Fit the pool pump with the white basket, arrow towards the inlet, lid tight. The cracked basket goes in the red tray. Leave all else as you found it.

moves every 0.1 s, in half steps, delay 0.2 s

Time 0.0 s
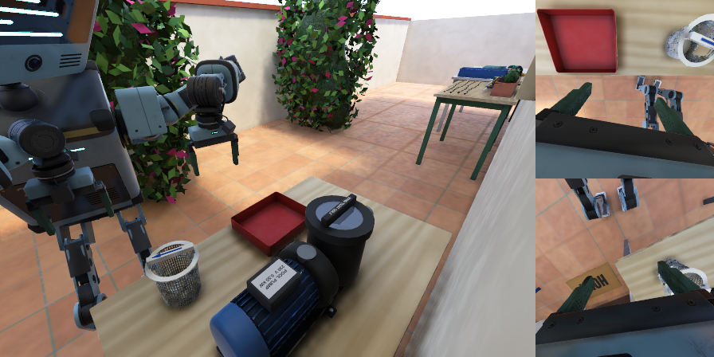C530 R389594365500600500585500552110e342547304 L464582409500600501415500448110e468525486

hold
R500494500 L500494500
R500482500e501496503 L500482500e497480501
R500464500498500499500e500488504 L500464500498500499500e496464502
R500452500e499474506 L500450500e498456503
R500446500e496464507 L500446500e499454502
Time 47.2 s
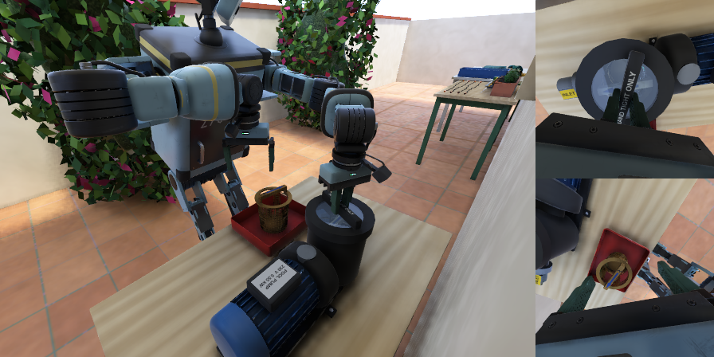C530 R489581404500600500401500511110e438519347 L545594372500600501404500474018e549539448

L499504495497602501500e502496501
L499504495497602501500
L499504495497604501500
L498506496497596501523
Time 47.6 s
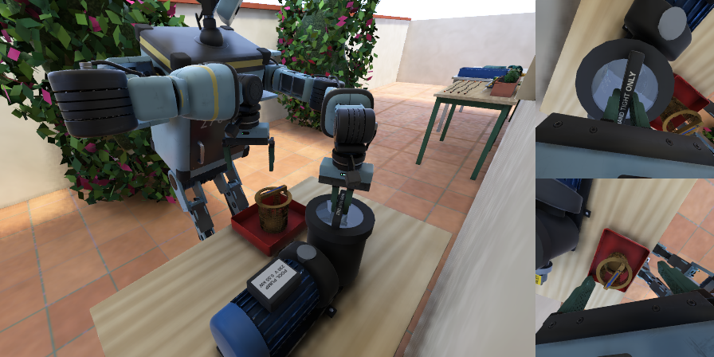C530 R489581404500600500401500511110e438519347 L545594372501600501412500548018e549539448

L498504496499560502500
L499504497499522502500
hold
L500498500499492502515
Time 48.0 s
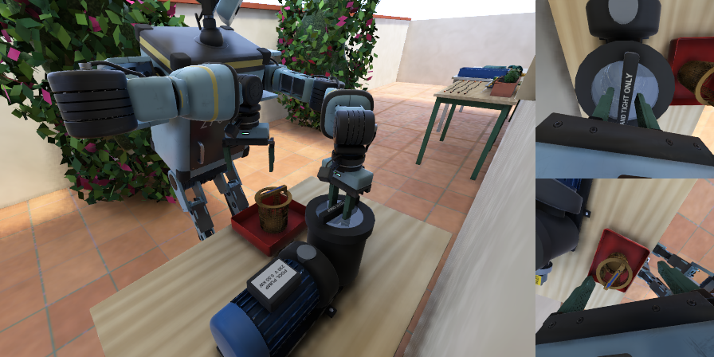C530 R489581404500600500401500511110e437519347 L545595371500600501451499587041e549539448

L501482503500452500500e507486504
L500468504500408500505e510480503
R500500500 L501464503500390500500e507482504
L500468500500386500500e502486501
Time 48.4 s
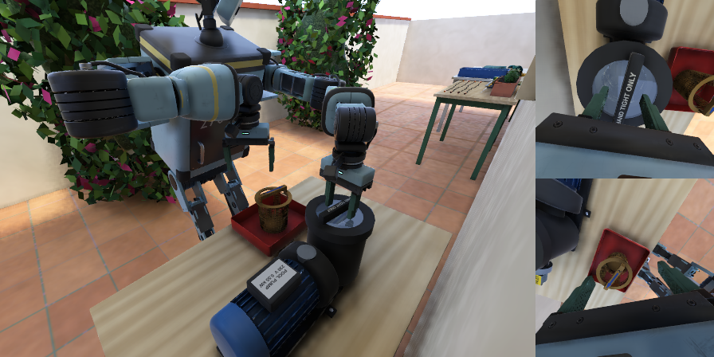C530 R489581404500600500401500511110e438519347 L545593371500600500432500573060e550538448

L500478500502386501500e500492500
L500488500502386501500e498498499
L500496500502388501500e497502501
L500498500500386500500
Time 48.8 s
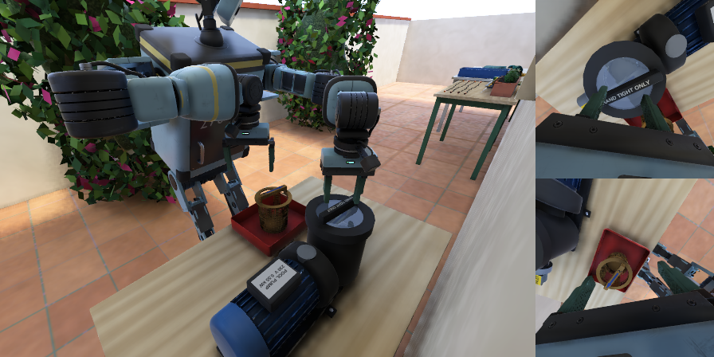C530 R489581404500600500401500511110e438519347 L545587372500600500400500497059e550535449

L500502500500386500500
L500506500500386500500
L500512500502386501500e499504502
L500522500502386501500
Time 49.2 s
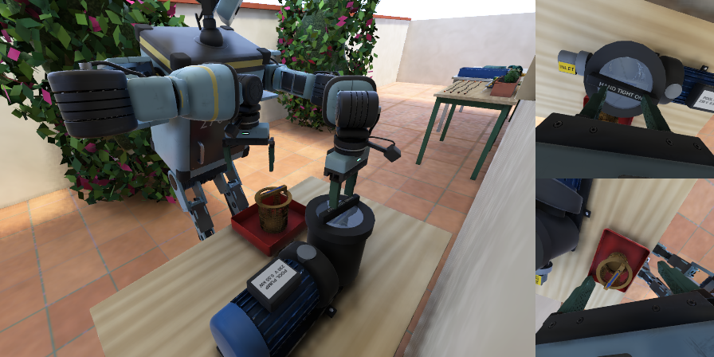C530 R489581404500600500401500511110e438519347 L545587372500600500437500423059e550536449

L500530500500386500496
L500536500500382500500
L502530501500402500460
L500516500500450500460
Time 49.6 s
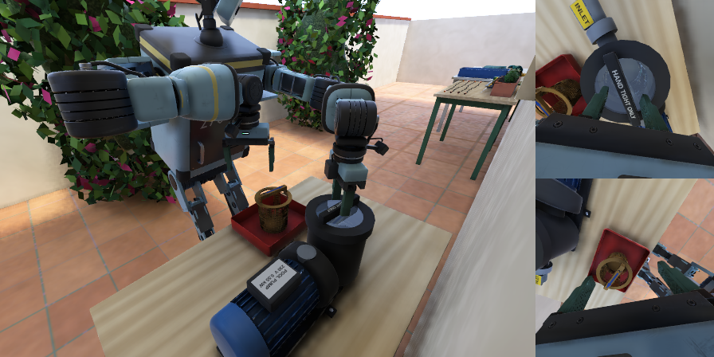C530 R489581404500600500401500511110e438519347 L545592372500600500517500401055e550539449

L500504500500486500460
L500498500500500500473
hold
hold
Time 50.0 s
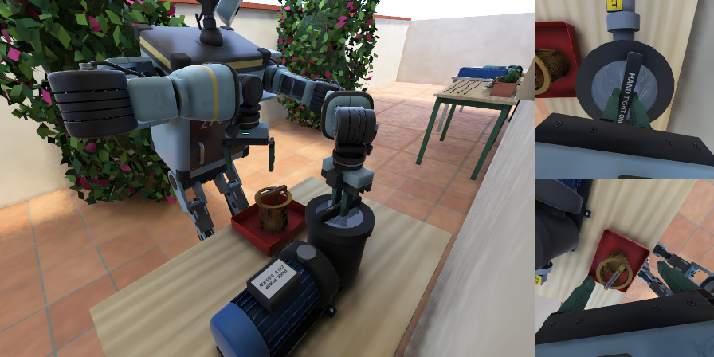C530 R489581404500600500401500511110e438519347 L545595371500600500549500413018e549542449

L499498502500500500500
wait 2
L499498502500544500500e502492501
L499498502500588500500
L499498502500604500500
L499498502498604499500
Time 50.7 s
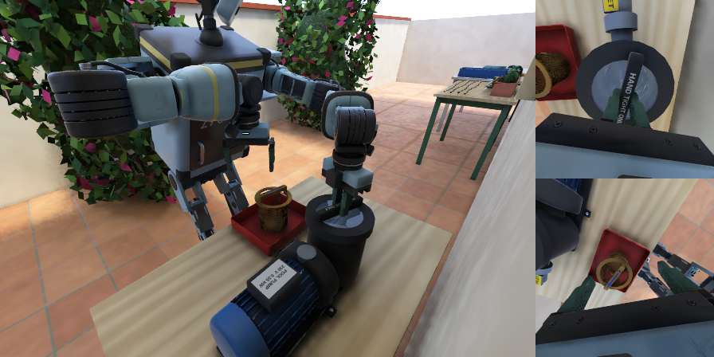C530 R489581404500600500401500511110e438519347 L545595371500600500538500407018e549541449

L499498502498606499500e504492500
L499498502498606499500
L499498502498606499500
L499498502498606499500
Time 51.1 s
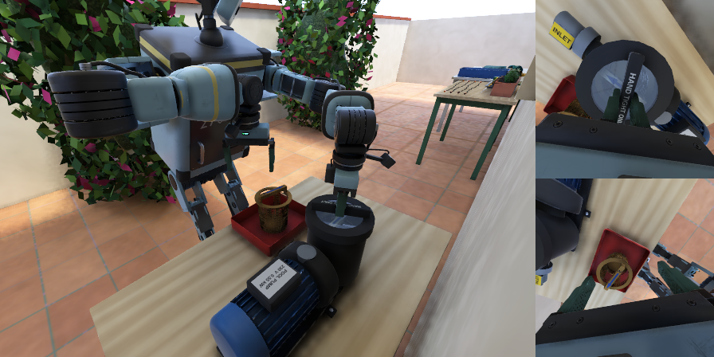C530 R489581404500600500401500511110e438519347 L545595371500600500462500408018e549540449

L499498502498604499500e505492503
L499498502497604501500
L499498502497606501500
L501498503497606501500
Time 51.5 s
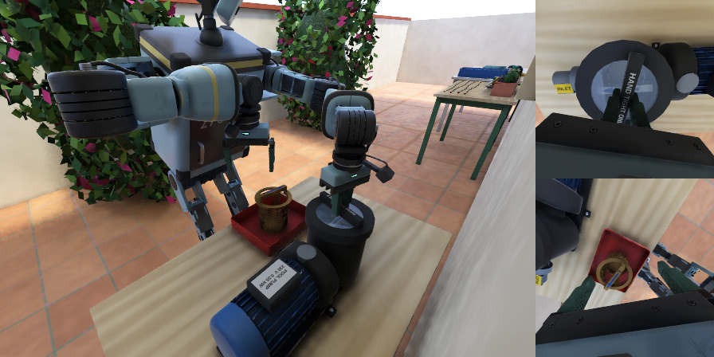C530 R489581404500600500401500511110e438519347 L545595371500600501408500461018e549539448

L501498503497606501500
L501498503497606501500e507492504
L501498503497606501500
L501498503497598501523
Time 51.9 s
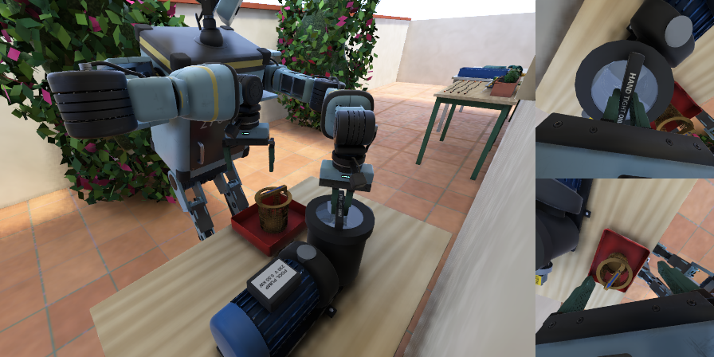C530 R489581404500600500401500511110e438519347 L545595371500600501407500538018e549539448

L501498503499562502500
L502498501499522502500
hold
L498498499498492499515
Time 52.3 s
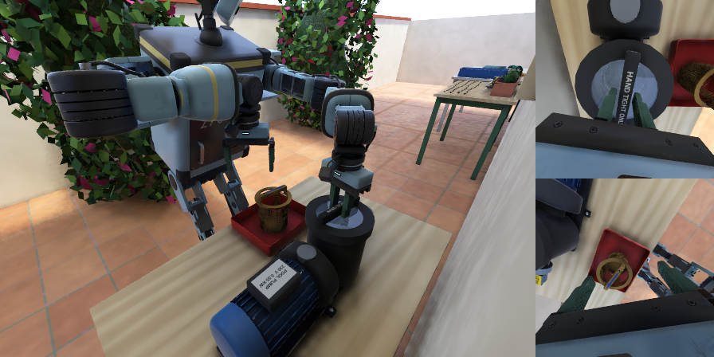C530 R489581404500600500401500511110e438519347 L545595372500600500450500586036e550538449

L498486499500454500500
L500472500500410500505e503484499
L500468500500390500500e503480499
L502468501502386501500
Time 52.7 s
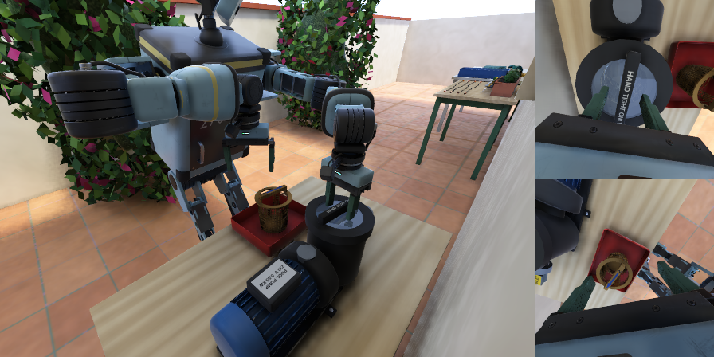C530 R489581404500600500401500511110e438519347 L545594372500600500439500579056e550538449

L500476500502386501500
L500488500500386500500
L500496500500386500500e502500501
L500500500500386500500
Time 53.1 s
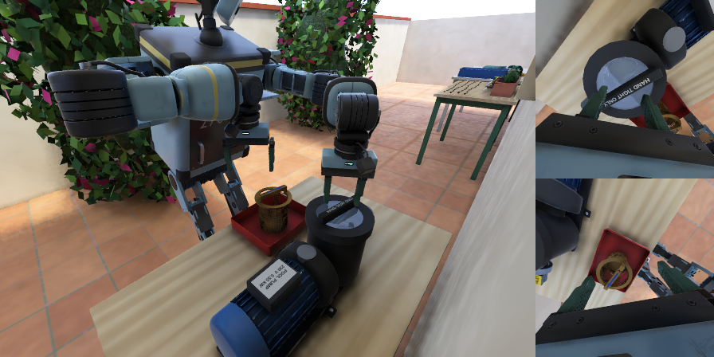C530 R489581404500600500401500511110e438519347 L545587372500600500400500508060e550535449

L500502500500386500500
L500504500502386501500e497504501
L500512500501386503500
L500522500500386500500
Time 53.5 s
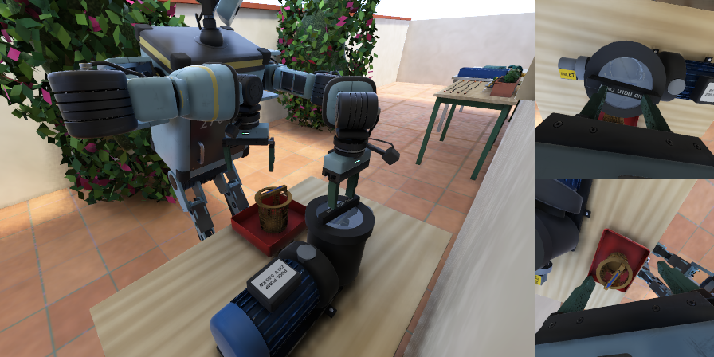C530 R489581404500600500401500511110e438519347 L545587372500600500429500430060e550536449

L500532500500384500496e501518503
L498534499500384500500e499516502
L500528500500404500460
L500514500500450500460
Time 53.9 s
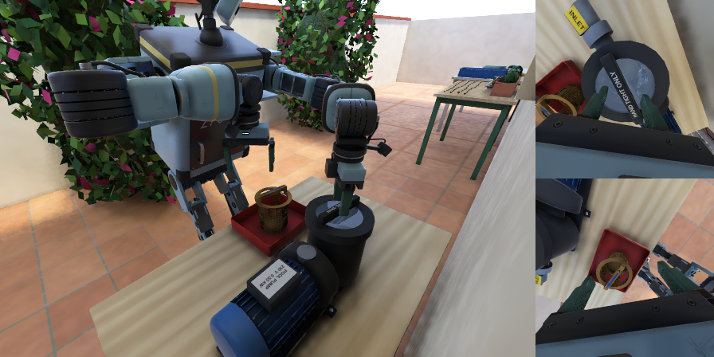C530 R489581404500600500401500511110e438519347 L545591372500600500507500400056e550539449

L500504500500486500460
L500500500500498500473
hold
hold
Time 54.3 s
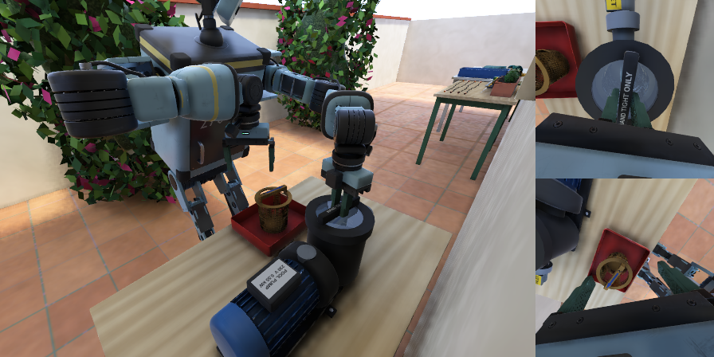C530 R489581404500600500401500511110e438519347 L545595371500600500549500413018e550541449

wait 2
L501500503500544500500
L501500503500588500500
L499500502500604500500
L499500502500606500500e502492501
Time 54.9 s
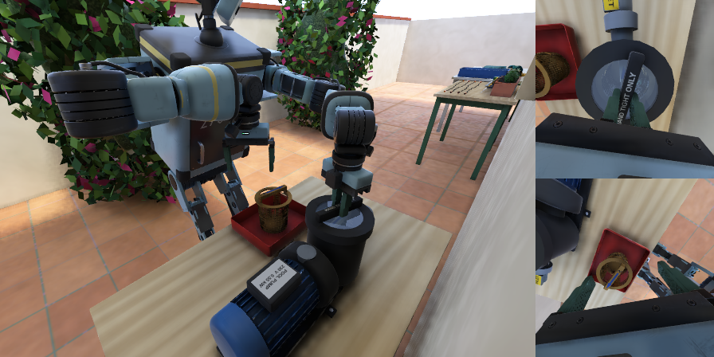C530 R489581404500600500401500511110e438519347 L545595371500600500538500408018e549541449

L499500502498606499500
L499500502498604499500
L499500502498604499500
L499500502498606499500
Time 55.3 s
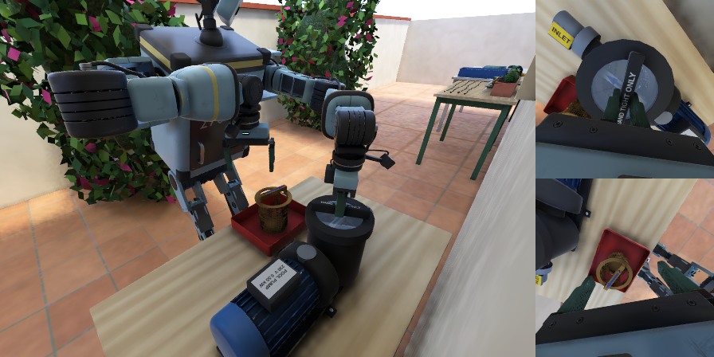C530 R489581404500600500401500511110e438519347 L545595371500600500462500408018e550540449

L499500502498606499500e503492502
L499500502498606499500
L499500502497606501500
L499500502497602501500
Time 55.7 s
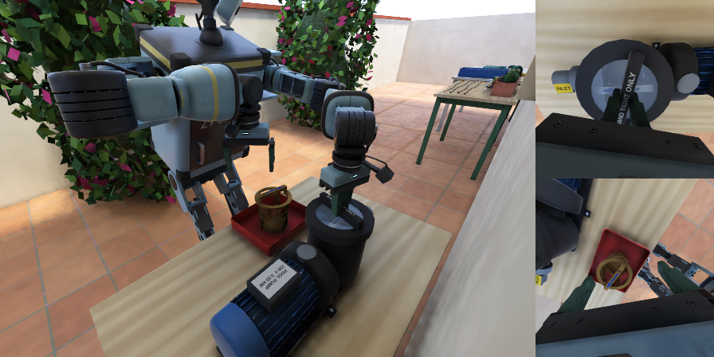C530 R489581404500600500401500511110e438519347 L545596371500600501408500461018e549539448

L499500502497586501500
L499500502497566501500
L499500502497552501500e507494504
L499500502497542501500
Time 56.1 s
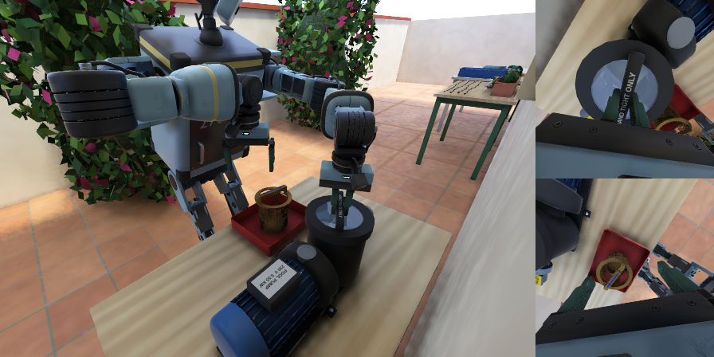C530 R489581404500600500401500511110e438519347 L545596371500600501405500532018e549539448

L499500502499534502500
L499500502499530502500
L499500502499528502500
L499500502499526502500
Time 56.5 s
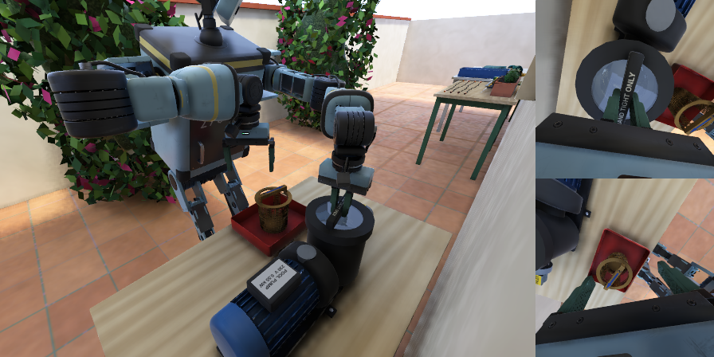C530 R489581404500600500401500511110e438519347 L545596371500600500419500559018e549538448

L500500500500500500500
hold
hold
hold
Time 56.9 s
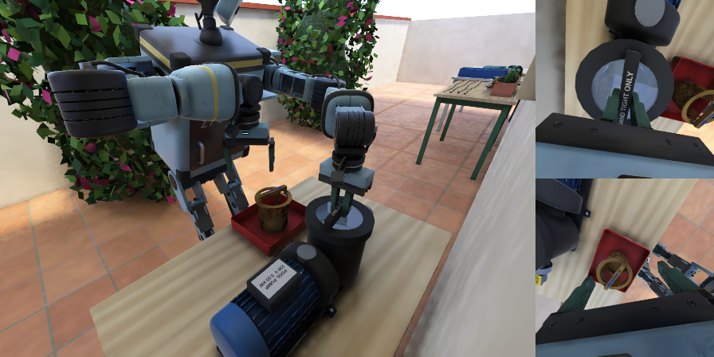C530 R489581404500600500401500511110e438519347 L545596372500600500424500565018e550538449

hold
L500500500500502500524
hold
L500496500500502500529
L500472500
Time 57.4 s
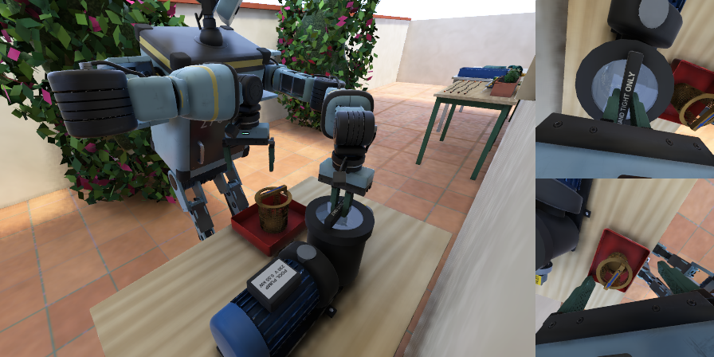C530 R489581404500600500401500511110e438519347 L545596372500600500423500564024e549539449

L501444503500502500519
L504422514
L508416533500500500516
L516434563e561468554
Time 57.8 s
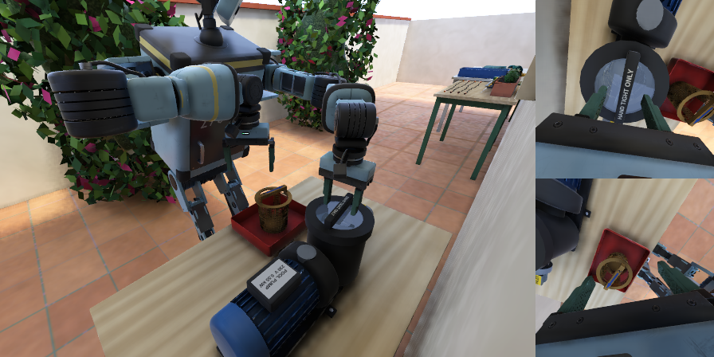C530 R489581404500600500401500511110e438519347 L545590372500600500424500565067e550536449

L523460588500500500511e575482577
L527474600e574494590
L528480602501500503510e566498592
L526482601
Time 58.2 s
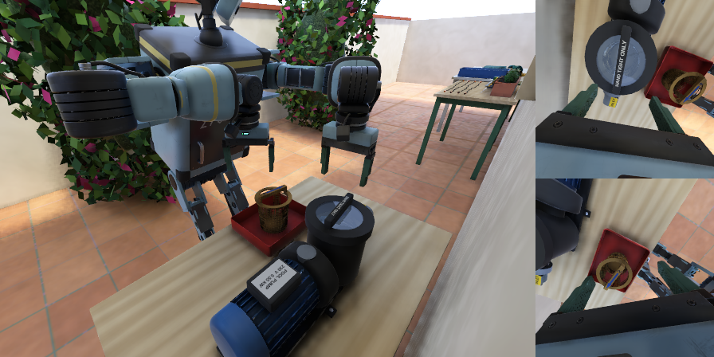C530 R489581404500600500401500511110e437519347 L549576384501600500424501565095e562529460

L523484595502500501505
L520484579
L516490560
L508496533
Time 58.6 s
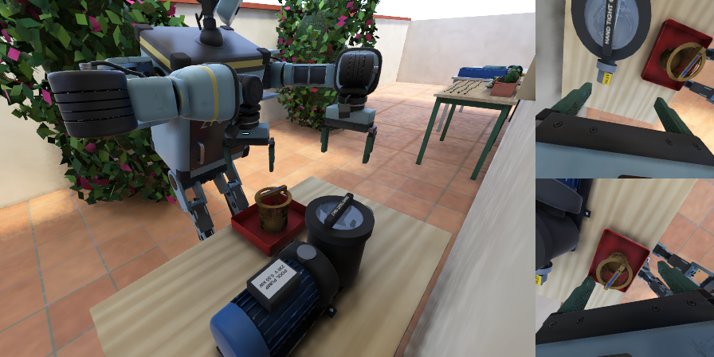C530 R489581404500600500401500511110e437519347 L554571406500600499424501565110e575529479

hold
hold
hold
hold
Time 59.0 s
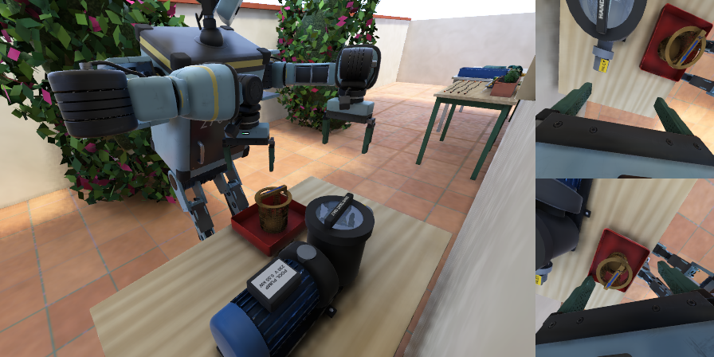C530 R489581404500600500401500511110e438519347 L556570414500600500424500565110e578529487

hold
hold
hold
hold
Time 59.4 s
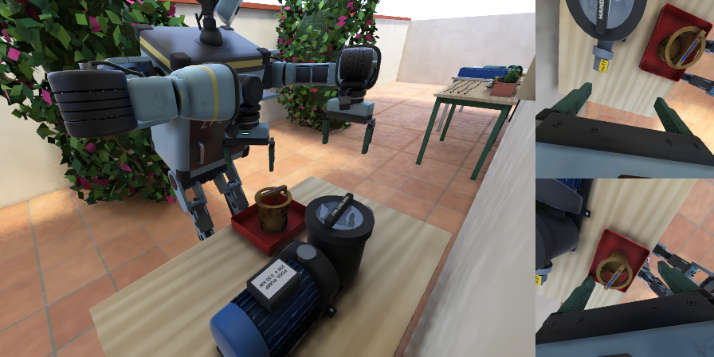C530 R489581404500600500401500511110e438519347 L556570414500600500424500565110e578529487

hold
hold
hold
hold
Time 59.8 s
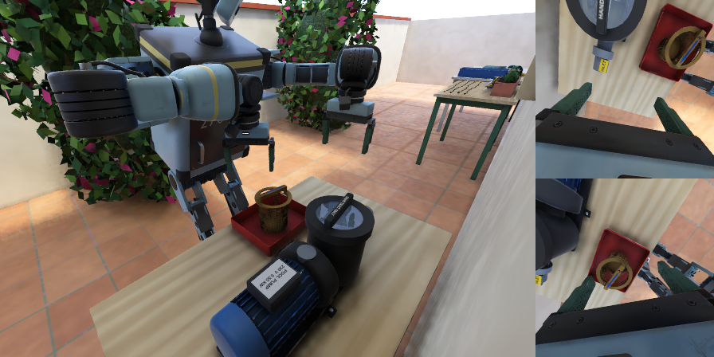C530 R489581404500600500401500511110e438519347 L556570414500600500424500565110e578529487

done
